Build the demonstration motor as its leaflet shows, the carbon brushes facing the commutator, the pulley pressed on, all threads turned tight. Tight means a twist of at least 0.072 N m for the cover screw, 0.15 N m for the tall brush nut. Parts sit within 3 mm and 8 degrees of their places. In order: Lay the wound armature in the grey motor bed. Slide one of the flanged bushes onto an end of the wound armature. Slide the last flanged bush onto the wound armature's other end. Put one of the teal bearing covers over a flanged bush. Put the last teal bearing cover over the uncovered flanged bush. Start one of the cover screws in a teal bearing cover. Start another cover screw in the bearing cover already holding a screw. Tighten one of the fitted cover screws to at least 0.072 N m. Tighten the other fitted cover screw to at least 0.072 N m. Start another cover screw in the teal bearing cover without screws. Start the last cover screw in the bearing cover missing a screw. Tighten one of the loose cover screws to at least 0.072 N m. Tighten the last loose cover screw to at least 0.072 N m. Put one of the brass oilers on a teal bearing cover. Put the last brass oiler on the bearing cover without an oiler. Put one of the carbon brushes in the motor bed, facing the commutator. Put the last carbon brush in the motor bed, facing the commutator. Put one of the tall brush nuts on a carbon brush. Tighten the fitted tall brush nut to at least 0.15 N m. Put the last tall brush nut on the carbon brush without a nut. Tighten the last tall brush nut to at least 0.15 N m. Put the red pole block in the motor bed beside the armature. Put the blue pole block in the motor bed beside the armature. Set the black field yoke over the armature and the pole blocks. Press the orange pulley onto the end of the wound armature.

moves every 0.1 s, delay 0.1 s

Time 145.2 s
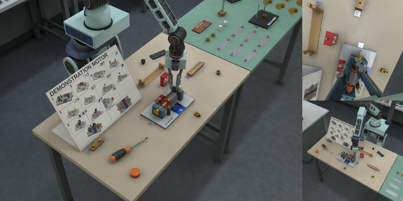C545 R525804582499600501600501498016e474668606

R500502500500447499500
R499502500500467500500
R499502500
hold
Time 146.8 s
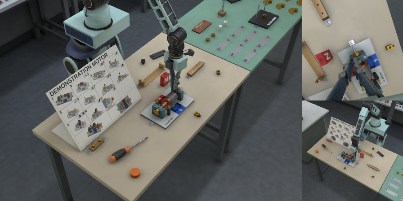C545 R525804582500600501558501418008e480667614

R500500500500557501500
R500500500500558501500
R500500500500558501500
R500500500500558501500
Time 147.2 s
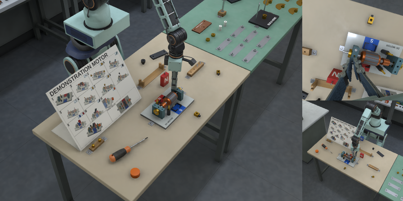C545 R525804582500600501474501403008e486667621

R500500500500558501500
R500500500500557501500
R500500500499557500500
R500500500499557500500
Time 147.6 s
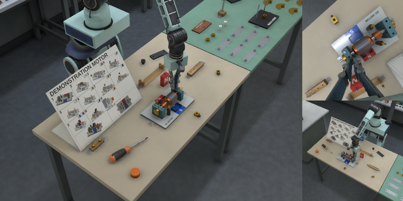C545 R525804582500600501409500460008e491669628

R500500500500557501500
R500500500500557501500e515509519
R500500500500558500500
R500500500500557500500
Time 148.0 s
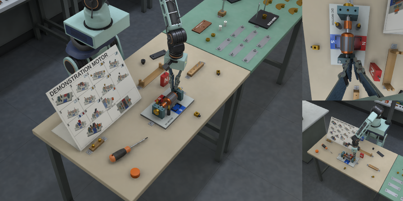C545 R525804582500600501411499545008e497672635

R500500500500557501500
R500500500500557501500
R500500500500557501500e514514519
R500500500500558501500
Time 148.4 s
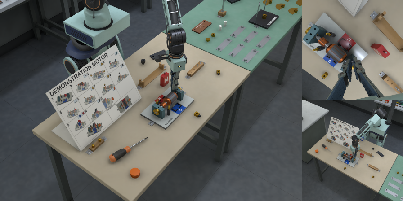C545 R525804582500600501477499597008e502676642

R500500500499553501500
R500500500499534500500
R500500500500512500500
hold
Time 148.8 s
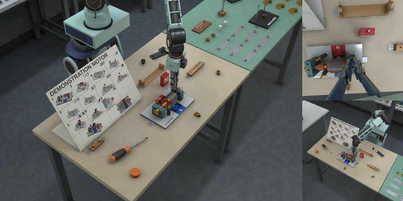C545 R525804582500600501548499588008e507681648

hold
R500499500500488500510
R500499500500474500508
R500499500500460500500
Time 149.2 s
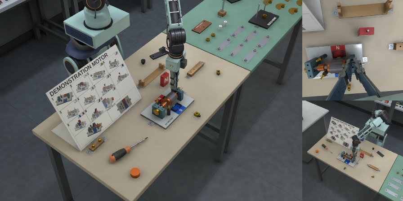C545 R525804582500600501543499590009e506681648

R500500500500450500500
R500500500500446500500
R500500500500443500500e489490486
R500500500500444500500
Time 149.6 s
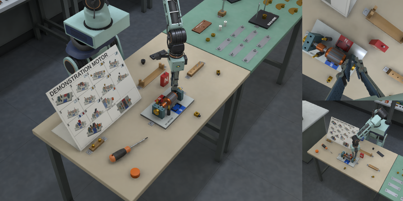C545 R525804582500600501474499596016e502676642

R500500500500444500500
R499500500501443500500
R499500500501444500500
R500500500500444499500
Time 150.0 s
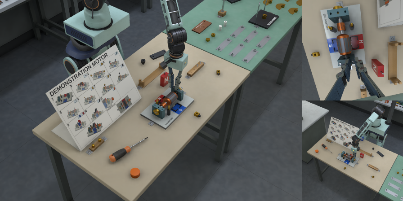C545 R525804582499600501409499542016e497672636

R500500501500444500500e489494486
R500500500500445500500
R501500500501444500500
R500500499501445500500
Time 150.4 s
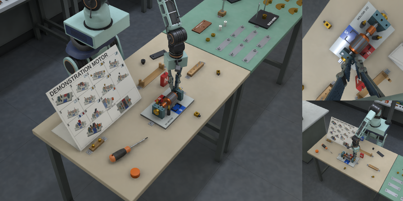C545 R525804582500600501414500449016e490668627

R500500500500444500500
R500500500500444500500
R500500500500444500500
R500500500501444499500e489499485
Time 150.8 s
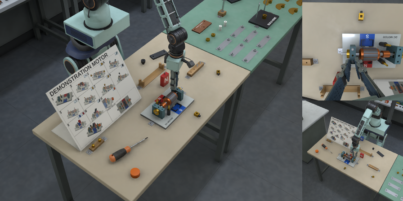C545 R525804582499600500471500404016e486667621

R499500500501445500500
R499500500500444500500
R500500500500444499500
R500500500500444499500
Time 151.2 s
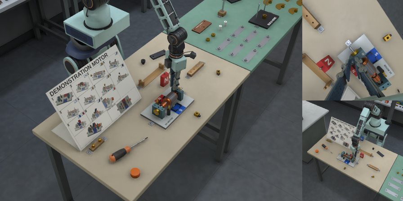C545 R525804582499600501555501416016e481667615

R500501500500444500500
R500501500500444500500
R500502500501448500500
R499502501501468500500
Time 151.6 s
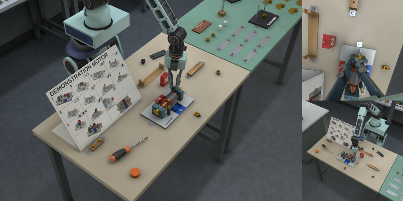C545 R525804582500600500599500487016e475668608

hold
R500502501
hold
R500502501500503500485
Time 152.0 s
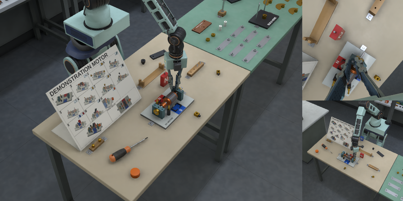C545 R525804582500600501599500516016e473668605

R500501501500512500500
R500501501500525501500
R500501500500540501500
R499501500500552500500
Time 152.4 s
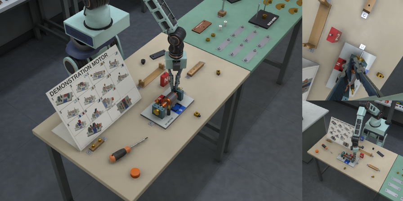C545 R526804582500600500600500498008e474668607

R499501500500556500500
R499500500500557501500
R499500500500556501500e516499519
R499500500500553501500
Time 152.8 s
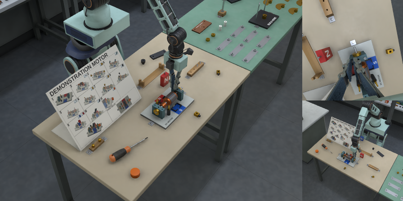C545 R525804582500600501566501425008e479667613

R500500500500541501500
R500500500500526501500
R499500500500519500500
R499500500500518500500
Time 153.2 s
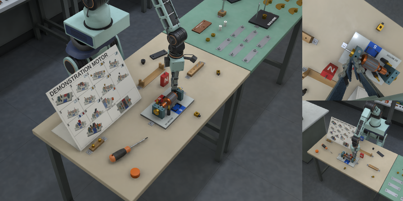C545 R525804582500600501510501400008e484667618

R499500500500519500500
R500500500500519501500
R500500500500518501500
R500500500500518500500
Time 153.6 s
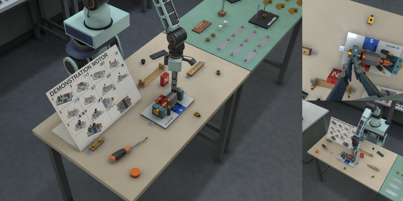C545 R525804582500600501482501402008e485667621

R499500500500518500500
R500500500500519500500
R500500500500519500500
R500500500500521500500
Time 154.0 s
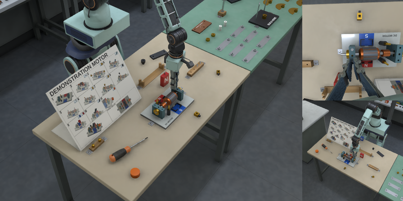C545 R525804582500600501454500411008e487667623

R500500500500534500500
R500500500500546500500
R500500500500539501500
R500500500500526500500
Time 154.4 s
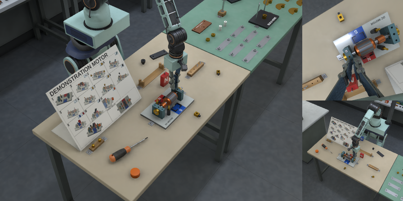C545 R525804582500600501417500444008e490668627

R500500500500520500500
R500500500500518500500
R500500500500518500500
R500500500500493500500
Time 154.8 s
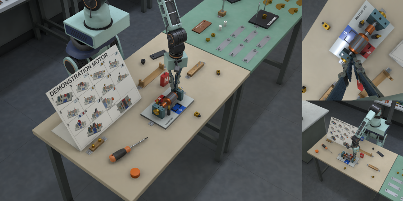C545 R525804582500600501403500476008e492669630

hold
hold
hold
hold
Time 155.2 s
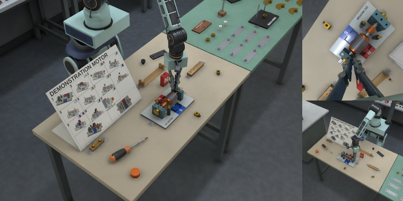C545 R525804582500600501404500470008e492669629

R500500500500512500500
R500500500500525500500
R500499500500536500500
R500499500500544500500
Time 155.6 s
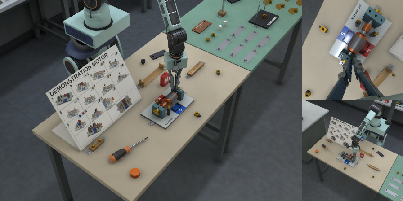C545 R525804582500600501401500489008e493669630

R501499500500548500500
R501499500500549501500
R501499500500549501500
R500500500499548500500
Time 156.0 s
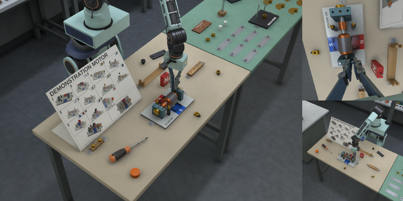C545 R525804582500600501417499556008e498672636

R500500499499549500500e512509517
R500500499500549500500
R501500500500549500500
R500500500499545500500
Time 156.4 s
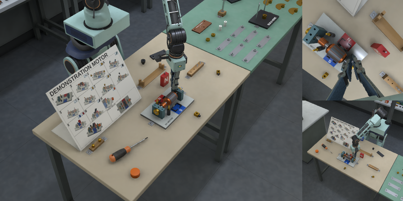C545 R525804582500600501476499597008e502676642

R500500500500527500500
R500500500500509500500
hold
hold
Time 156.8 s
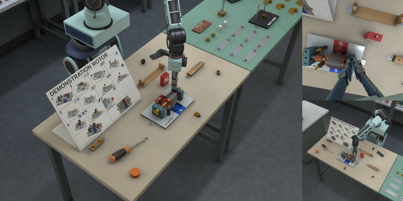C545 R526804582500600501519499598008e505678646

R500500500500500500510
R500500500500500500508
hold
hold
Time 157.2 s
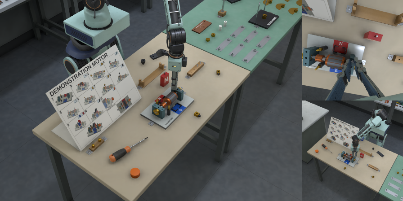C545 R526804582500600501519499598017e505678646

R500499500500498500500
R500496500500485500500
R500494500500470500500
R500494499500456500500
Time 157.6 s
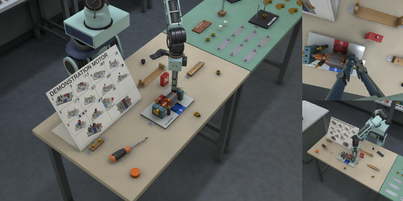C545 R526803582500600501510499599016e504677645

R501495498500448500500e490490489
R502496498500445500500e490492488
R503498498500445500500e489492485
R503499497500444500500
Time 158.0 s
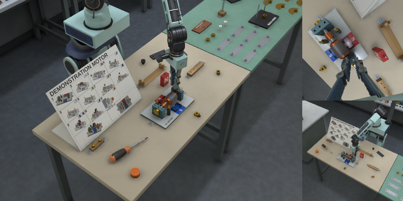C545 R526801581500600501440499580016e499673640

R504500497500445500500
R503500497500445500500
R503500497500445500500
R503500498500445500500
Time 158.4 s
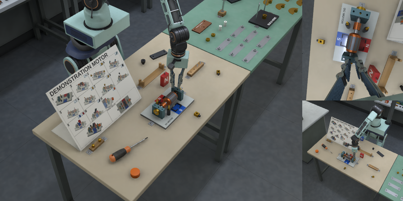C545 R528801580500600501400500507016e494670633

R503500498500445500500
R503500497500445499500
R503500497501445500500
R503500498500445500500
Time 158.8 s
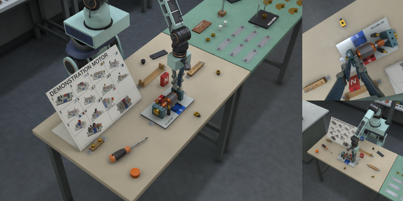C545 R529801579500600500428500430016e489668625

R503500498500444500500
R502500498500444500500
R503500498500444500500e491501485
R503501498501445500500
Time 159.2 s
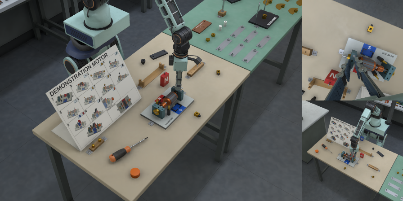C545 R530801578500600500515500401016e484668616

R503500498501445500500
R503500497500445499500
R503500497500445499500
R504500497500444500500
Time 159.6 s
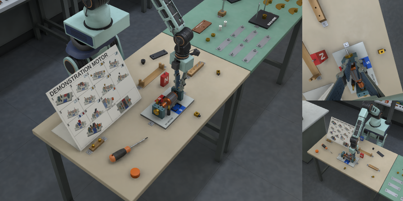C545 R532801577500600501578501437016e480669611

R504501497500444500500e492506486
R503502498500445500500
R503503498500446499500
R502506498500453499500
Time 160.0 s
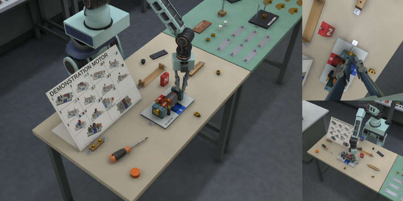C545 R533801576499600500599501517016e476672604

R501508499500464500500
R501504500500481500500
R500501501500493500500
hold
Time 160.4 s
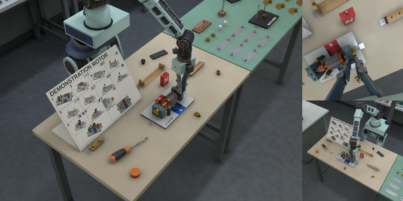C545 R534804575500600500576500565016e474675599

R500500500
R500500500500503500484
R500500500501512500500
R500500500501524500500
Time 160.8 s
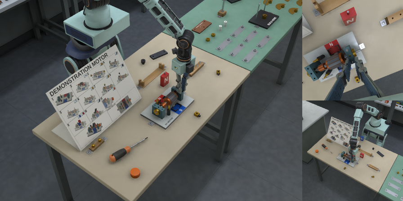C545 R534804575500600500576500565014e474675599

R500500500500540500500
R500500500499552500500
R500500500500557500500
R500500500500557501500
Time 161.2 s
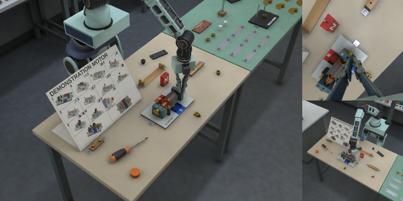C545 R534804575500600501599500514008e477673603

R500500500500557501500
R500500500500558501500e516498519
R500500500500558501500
R501500500499557501500
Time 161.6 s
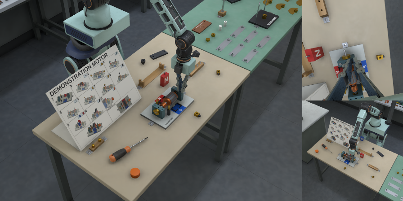C545 R534804575500600501574501433008e482672610

R501500500499557501500
R501500500500558500500
R501500500500557500500
R501500500500558500500
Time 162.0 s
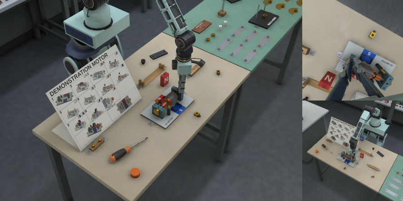C545 R534804575500600501484501401008e490672618

R501500500500557500500
R501500500500558501500
R501500500500557501500
R501500500499558500500e515506519
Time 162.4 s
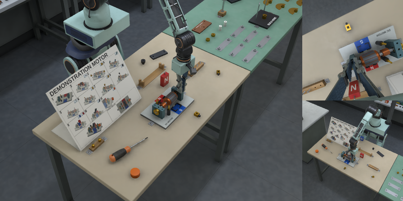C545 R534804575500600501420501440008e494674623

R501500500499558500500
R501500500500556500500
R501500499500558500500
R501500500500558501500
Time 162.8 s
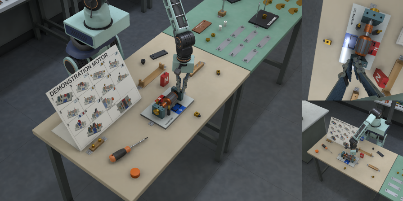C545 R534804575500600501403500524008e499676631

R501500500500558501500
R501500500499557500500e513512518
R501500500499557500500
R501500500500557500500
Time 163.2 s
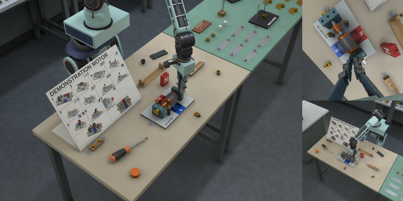C545 R534804575500600501457499590008e505681638

R501500499500557500500
R501500500500554501500
R501500500500533501500
hold
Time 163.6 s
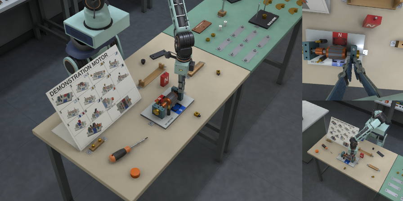C545 R534804575500600501540499592008e509686643

hold
hold
R501499500500488499510
R501499500500474499508
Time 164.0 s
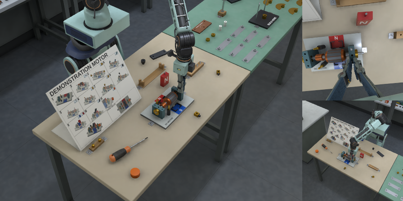C545 R534804575500600501549499587008e509687644

R501499500500459500500e494492493
R499500500500447500500
R499500500500443500500
R499500499500442500500
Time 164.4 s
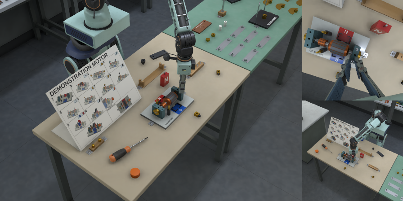C545 R534804575500600501494499600016e507683641

R499500500500443500500
R500500500500442499500
R500500500500443499500e490492486
R499500500500442500500
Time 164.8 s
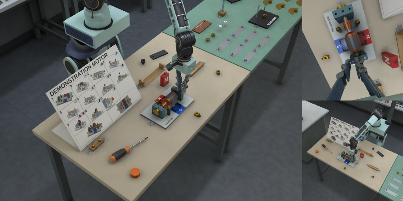C545 R534804575500600501419500559016e501678634

R500500500500442500500
R500500500500443500500
R500500500500442500500
R500500501500442500500
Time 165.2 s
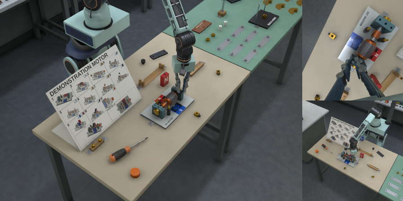C545 R534804575500600500403500475016e496675627

R500500500500443500500
R500500500500442500500
R500500500500442500500
R499500500501442500500
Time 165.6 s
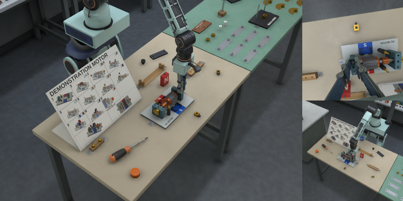C545 R534804575500600500458500409016e491672620

R499500500501443500500
R500500499500443500500e489500487
R501500500500443499500
R500500500500442499500
